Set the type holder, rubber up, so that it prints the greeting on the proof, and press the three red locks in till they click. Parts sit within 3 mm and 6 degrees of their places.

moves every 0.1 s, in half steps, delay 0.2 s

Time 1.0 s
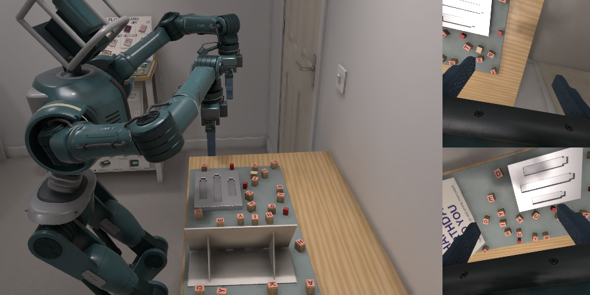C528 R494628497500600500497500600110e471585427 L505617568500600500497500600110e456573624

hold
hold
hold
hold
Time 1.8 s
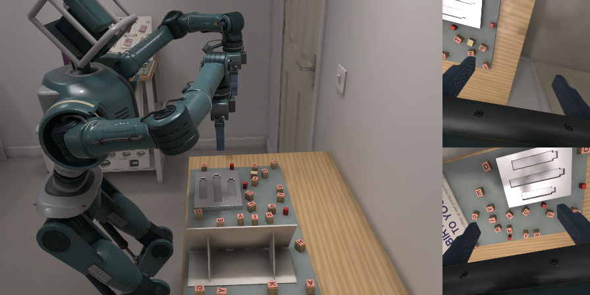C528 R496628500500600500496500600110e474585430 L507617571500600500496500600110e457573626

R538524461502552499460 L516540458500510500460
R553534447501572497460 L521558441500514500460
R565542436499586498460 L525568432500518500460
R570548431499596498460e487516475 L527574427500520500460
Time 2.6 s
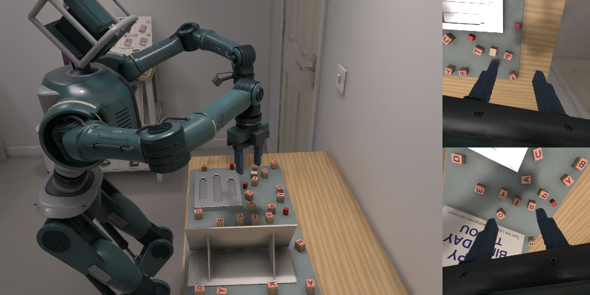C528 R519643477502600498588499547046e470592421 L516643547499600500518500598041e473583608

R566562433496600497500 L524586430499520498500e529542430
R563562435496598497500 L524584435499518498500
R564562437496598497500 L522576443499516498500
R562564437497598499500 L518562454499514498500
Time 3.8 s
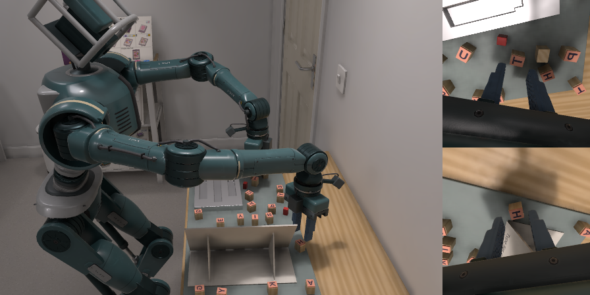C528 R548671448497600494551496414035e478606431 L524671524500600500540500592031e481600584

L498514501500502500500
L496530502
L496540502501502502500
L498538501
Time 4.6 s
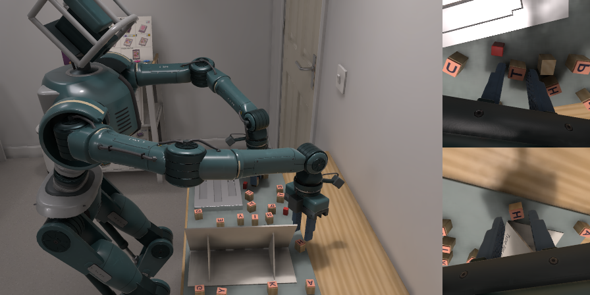C528 R548671448497600494551496414035e478606431 L523681524500600500541500591029e482605583

hold
L499496498500498500500
L498480492500490500500
L494464480500478500500
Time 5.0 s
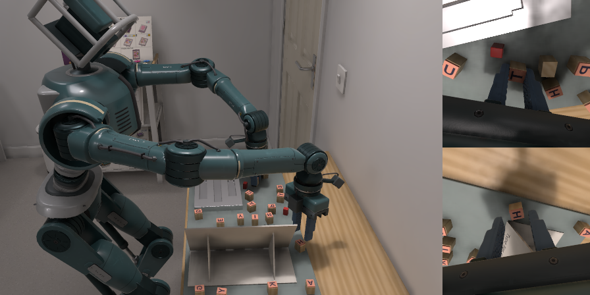C528 R548671448497600494551496414035e478606431 L523681524500600500541500591021e482605584

L485454460500454500500
L477454444500434500500
L463464438501420502500e494470460
L449474443500414500500e495466464
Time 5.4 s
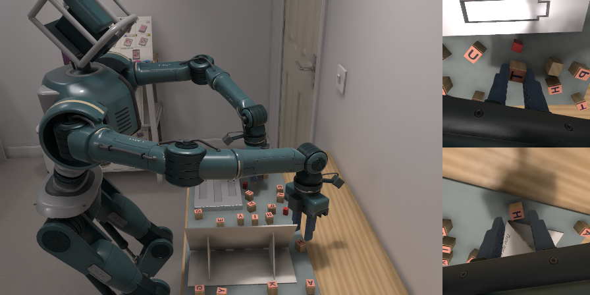C528 R548671448497600494551496414035e478606431 L520672516500600500509500600021e481600579

L436484453500410500500
L427490466498410501500
L423496480498410501500
L424500489498410501500
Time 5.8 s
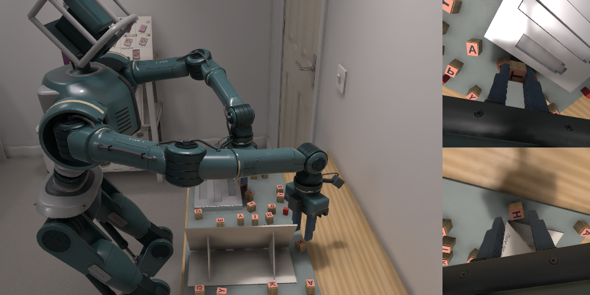C528 R548671448497600494551496414035e478606431 L507668506500600500446500584021e480594573

L422504494498410501500
L421506497500412500500e491464496
L428508497500420500500e490466490
L442508497500436500500
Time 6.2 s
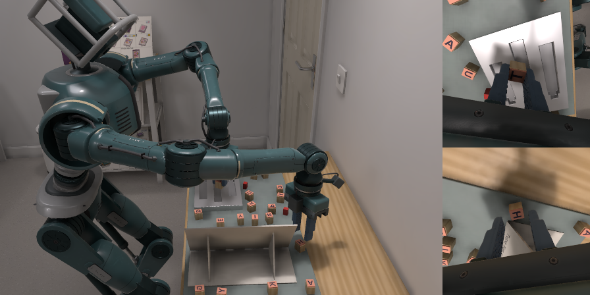C528 R548671448497600494551496414035e478606431 L490669504500600500405500532021e479587574

L464504497499458503500
R500500500 L481502499499478503500
L493502499500490500500
hold
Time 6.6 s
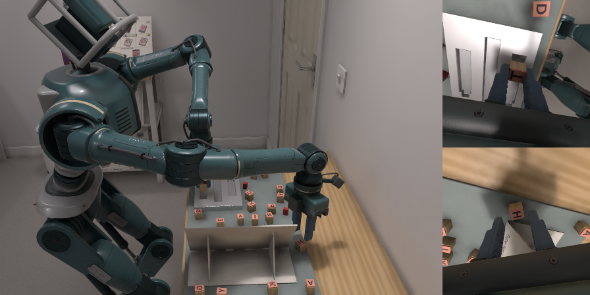C528 R548671448497600494551496414035e478606431 L481670504500600500400500498021e478583572

hold
hold
R500504500 L499508503
R499508498 L499516503500502500500
R501514497500502500500 L501520502
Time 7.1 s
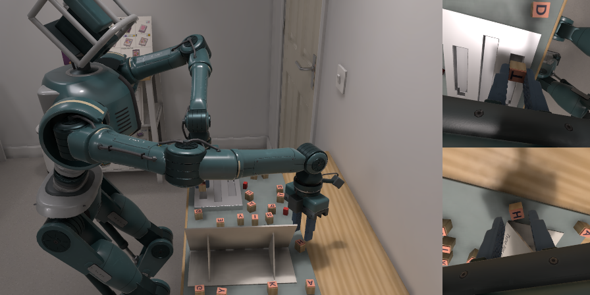C528 R548671448497600494551496414035e478606431 L480670504500600500400500496021e478583572

R501518497 L500522500
R499522498 L500524500
R498524501 L500526500
R500520500 L502522499
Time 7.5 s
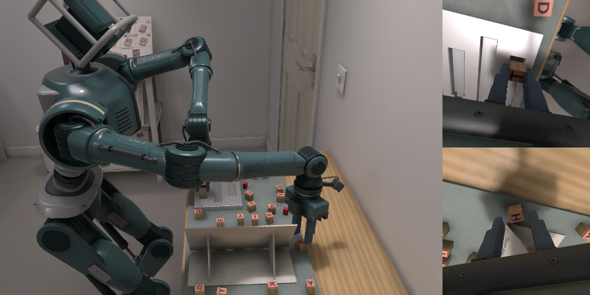C528 R548674448497600494550496414035e478608431 L480675504500600500400500497021e478586571

R500518500 L501518497
R500514500 L499510498
R500508500500502500465 L499504498500500500510
L501502497
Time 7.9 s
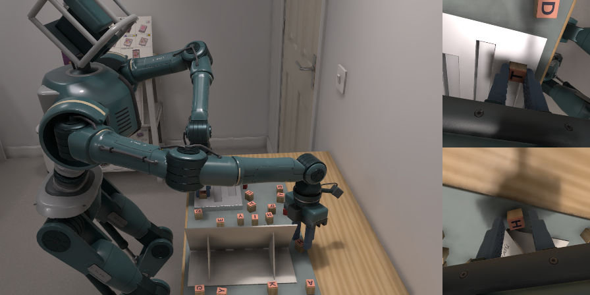C528 R548679448497600494550496414035e479610432 L480679504500600500400500497021e479588570

hold
hold
hold
hold
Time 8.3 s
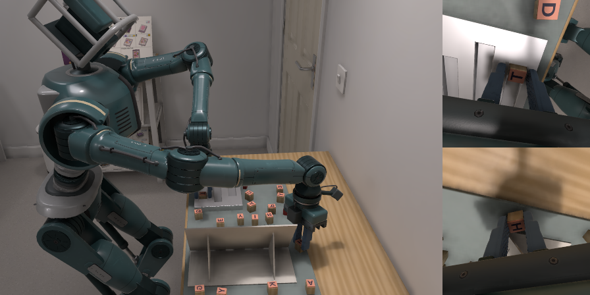C528 R548679448497600494549496413021e479610432 L481680504500600500400500497031e479589570

L499498498
L499482498
R499498503500498500500 L499466503
R492480511500494500500 L501462515500498500500
R483462523500488500500 L505466531500494500505
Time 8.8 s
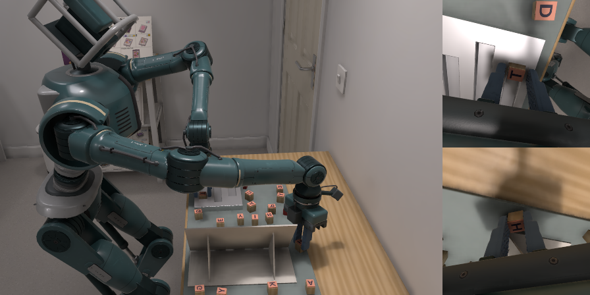C528 R548679448497600494550496413021e479610432 L480677503500600500400500497031e479588570

R467450545501476502500e488464477 L513462559500486500500e497486524
R453450564501464502500e486462478 L518456584500480500500e489460581
R440460579501456502500e488470482 L529450600498476501500e480456602
R436472589504454503500 L539450606500476500500
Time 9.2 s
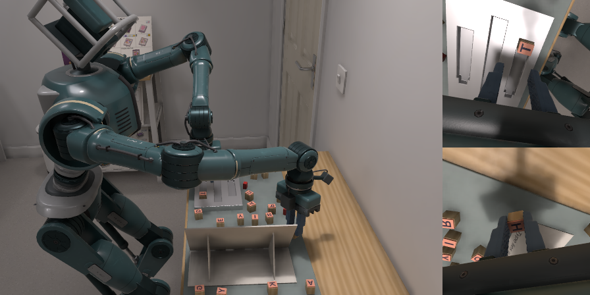C528 R541670457498600493565496424021e476603427 L483667516500600500401500488036e477579583

R433484590502454504500 L552454606500474500500
R433492590502452504500 L563456605500474500500
R433496590501452502500 L573464599501474502500
R434500589501452502500 L580470591503476501500
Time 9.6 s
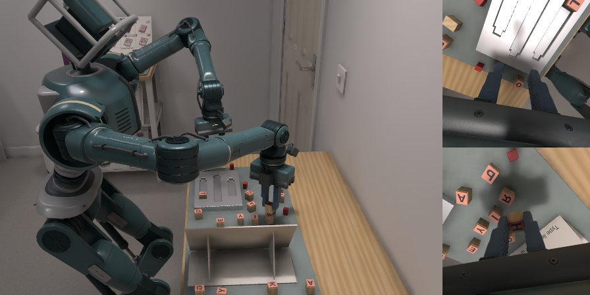C528 R526666476499600493587498451021e476600427 L494657539500600499405500469036e470574605

R434506589502452504500 L576478575503478501500
R434510588502454504500 L567484557500482500500
R442510579501458502500e519496540 L546490535500488500500
R453508564501466502500 L525494516502494499500
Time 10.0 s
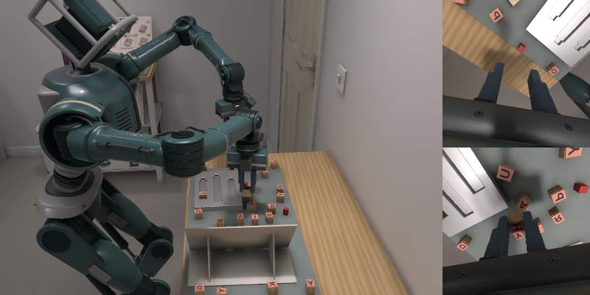C528 R511667496500600493599499485021e479600433 L510652555499600500412499453036e467576614

R470504541501478502500 L510498506
R484504522501488502500
R493502508
hold
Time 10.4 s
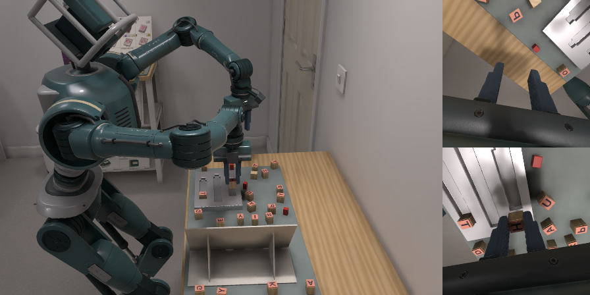C528 R504668506500600494600500504021e482600439 L513651558500600500413500451036e468577614

R500500500
hold
hold
R503510501
R504520503500502500500
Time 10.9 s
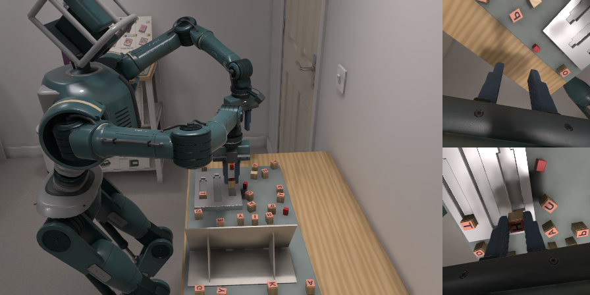C528 R504668506500600494600500504021e482600439 L513651558500600500413500451036e468577614

R504524503
R503522501
R500524500
R500526500
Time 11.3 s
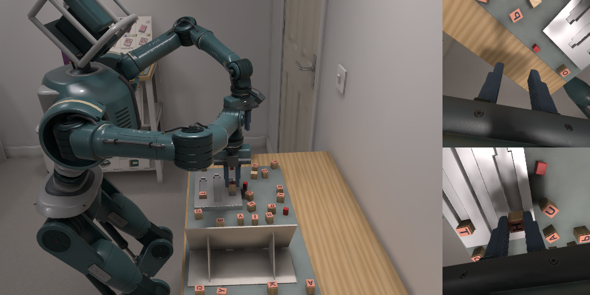C528 R505673506500600494600501503021e482602440 L513651558500600500413500451036e468576614

R499522498
R499516498
R501512497
R501506497502500499510
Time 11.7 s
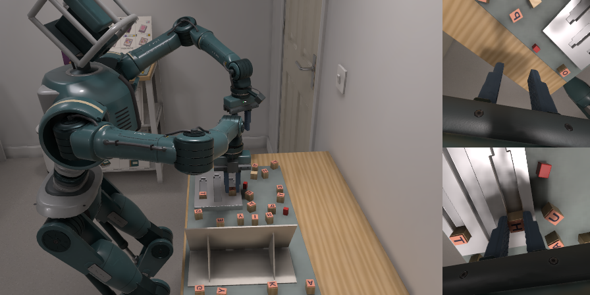C528 R505677506500600494600500503021e482605441 L513651558500600500413500451036e468576614

hold
hold
hold
R500498500 L503500501
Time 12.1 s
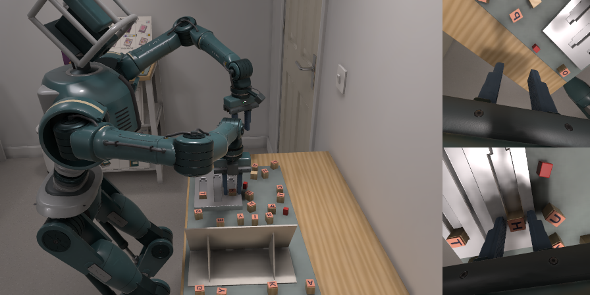C528 R505678506500600495600500503031e482605440 L513651558500600500413500451036e468576614

R499482498 L513496507
R502464499 L525492516
R507454501500488500500 L543496529
R513450502500472500500 L557502538
R534442504500446500500 L546506530e509510491
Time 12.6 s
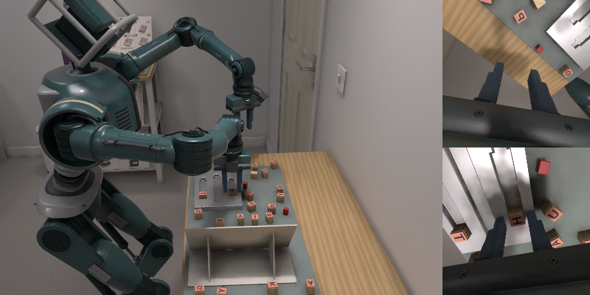C528 R505673506500600495600500504031e482602439 L517650560500600500413500451036e468578614

R557432508503424501500 L525504516
R575440512504412503500 L510502506
R591456513504404503500
R593494514504404503500
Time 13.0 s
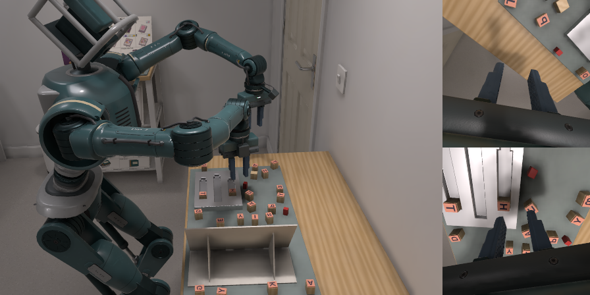C528 R514659507502600496588500548031e482598442 L525651566500600500413500451036e469580613

R593532514501402502500
R578556510501410502500
R559564509501420502500
R537554505502440499500 L500500500
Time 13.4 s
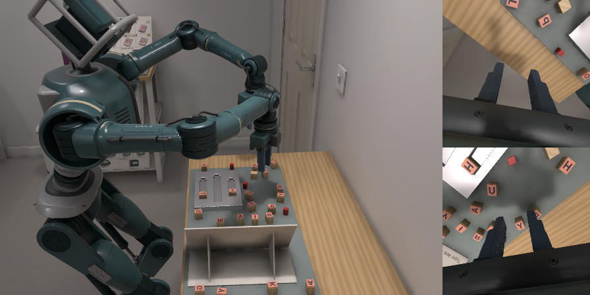C528 R534660510501600499534501594031e486603455 L525651566500600500413500451036e469580613

R517538502500464500500
R506520499499484498500
R503506501499494498500
hold
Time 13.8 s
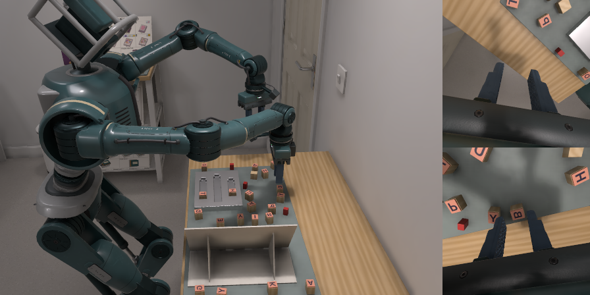C528 R541670511499600500497500600031e486608460 L525651566500600500413500451036e469580613

hold
R500504500
R503514501
R504528500500502500500
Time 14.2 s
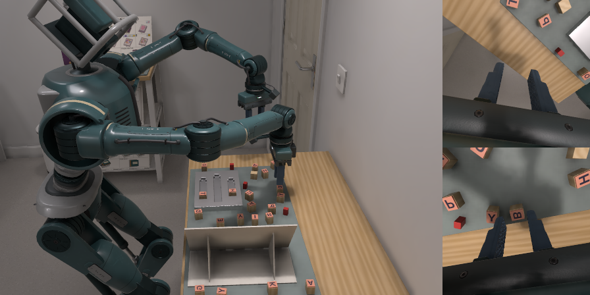C528 R541670511500600500495500600031e486608461 L525651566500600500413500451036e469580613

R503536501
R502536499
R502528499
R501518502500500500469
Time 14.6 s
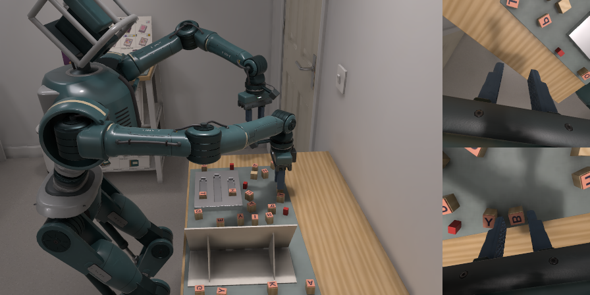C528 R542677511500600500496500600031e486612462 L525651566500600500413500451036e469580613

R499508503
hold
hold
R497498499500502500500
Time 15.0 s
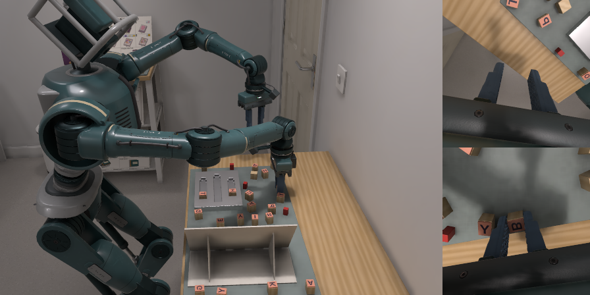C528 R542680511500600500496500600021e486613463 L525651566500600500413500451036e469580613

R486482503500512500500
R470460507500526500500
R444450510500552500500
R418450512500572500500e494460446
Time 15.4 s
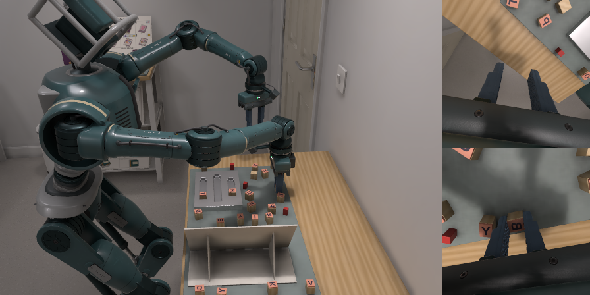C528 R540677512500600500503500600021e486611459 L525651566500600500413500451036e469580613

R403462504501584502500e489462440 Le499496498
R398476491501590502500
R395490477501596502500
R394500464501598502500
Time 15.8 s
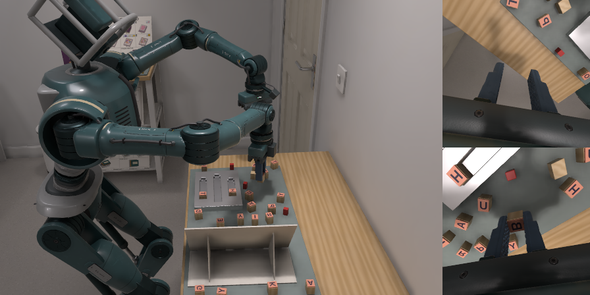C528 R522668513501600500555500584021e484603447 L525651566500600500413500451036e469579613

R404508452499592503500
R421510449499582503500
R443510458501564502500
R467508472500538500500
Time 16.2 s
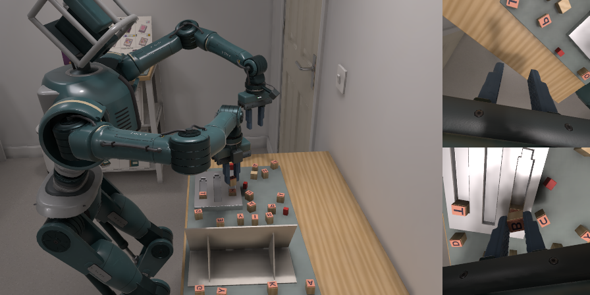C528 R500668504501600500596499528021e478602432 L525651566500600500413500451036e469579613

R484504486498518501500
hold
hold
hold
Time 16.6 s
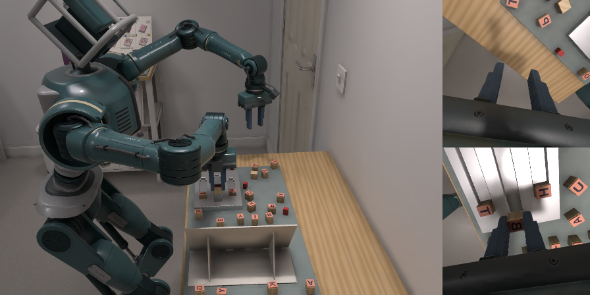C528 R493669499500600500600500503021e476602427 L525651566500600500413500451036e469579613

R500516500e502500504
R500530500
R502530499
R499528498
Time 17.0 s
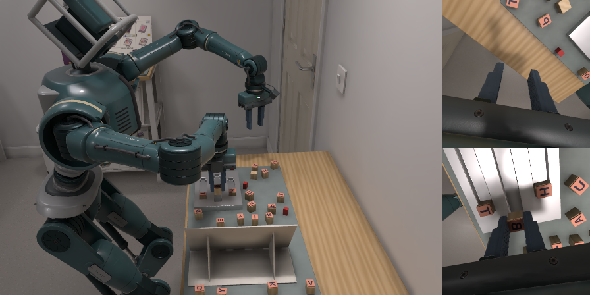C528 R493672499500600500600500503021e476603428 L525651566500600500413500451036e469579613

R499522498
R499518498
R501512497
R501506497500500500510
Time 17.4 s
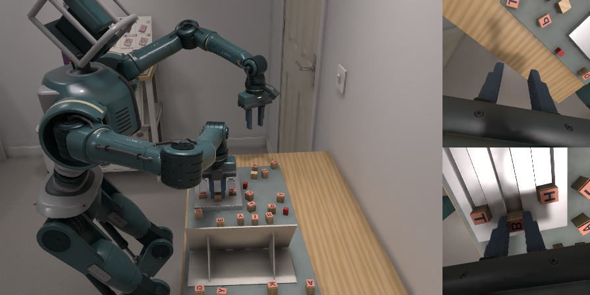C528 R493677499500600500600500503021e477606428 L525651566500600500413500451036e469579613

hold
hold
hold
R500494500500502500500 L502502499
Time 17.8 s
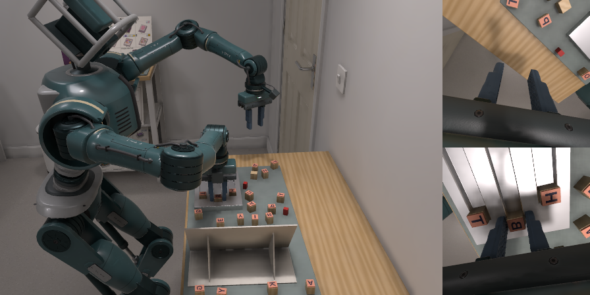C528 R493679498500600500600500503031e476606428 L525651566500600500413500451036e469579613

R502470495500510500500 L510510490
R502442487500522500500 L521522480
R507428471500544500500 L539546463
R514426454500564500504 L555568450
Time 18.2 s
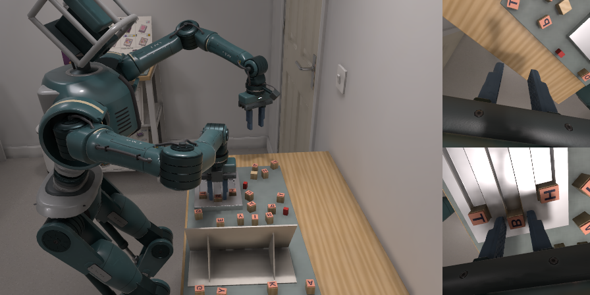C528 R493674498500600500600500498031e475603426 L527652564500600500413500451036e471581610

R525434441501576502500 L554578448
R537444433501582502500e465474460 L546572455
R553470433498584501500e474482473 L532550471
R566500442498584501500e490498490 L518526486
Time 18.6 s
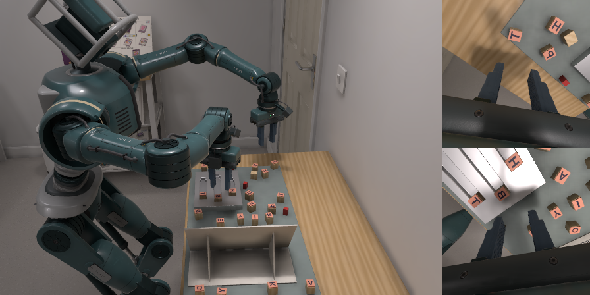C528 R498659487500600501586500450035e468597417 L538667554499600500413499451036e480594594

R573530459498584501500e504510503 L508512494
R572550473500584500500
R560558484499574498500
R545554492499560498500 L501498502
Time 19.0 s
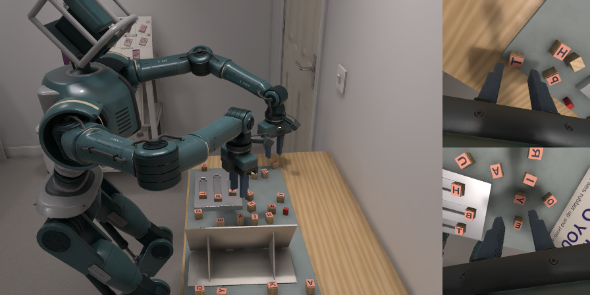C528 R510659477499600500546501411035e467597416 L541672551500600500413500451036e481597591

R527540499499538498500
R512522501499520498500
R503510501500508500500
R500502500500502500500
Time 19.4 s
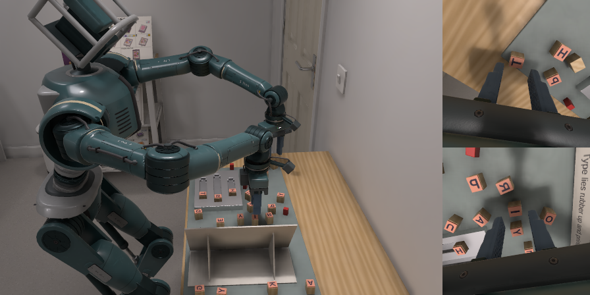C528 R521670474500600500500500400035e471602420 L541672551500600500413500451036e480597591

hold
hold
R498514501500502500500
R496528502500504500500
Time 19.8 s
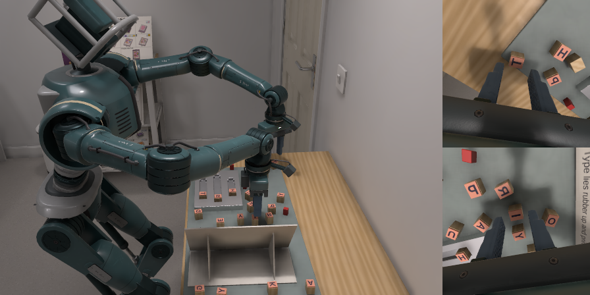C528 R521671474500600500498500400035e471603420 L541672551500600500413500451036e480597591

R496534502
R499534503
R500528500
R500518500500500500465
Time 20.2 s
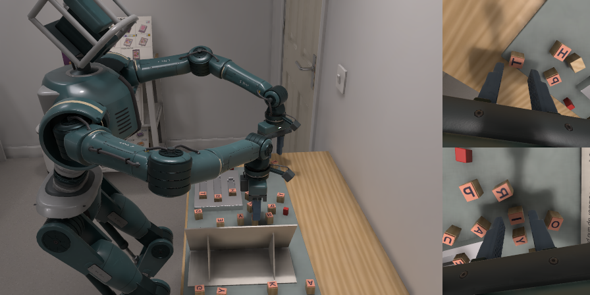C528 R520677475500600500496500400035e472606421 L541672551500600500413500451036e480597591

hold
R500502500
hold
R498496501500498500500
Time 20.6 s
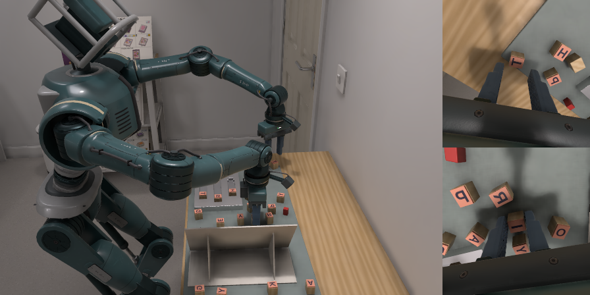C528 R520680475500600500496500400022e472607421 L541672551500600500413500451036e480597591

R494480506500490500500
R487462514500478500500
R477454528500456500500
R464454539500436500500
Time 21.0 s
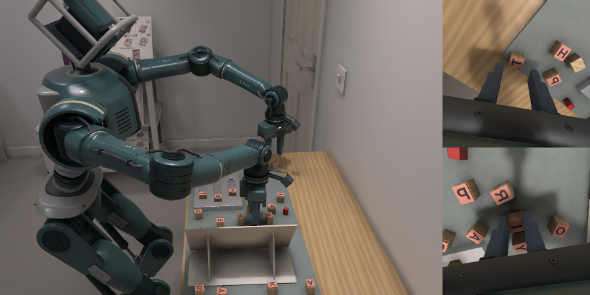C528 R519677476500600500501500400021e472605420 L541672551500600500413500451036e480597591

R456464549500424500500e504476507
R451478553500418500500
R451490556501414502500
R451496556501412502500
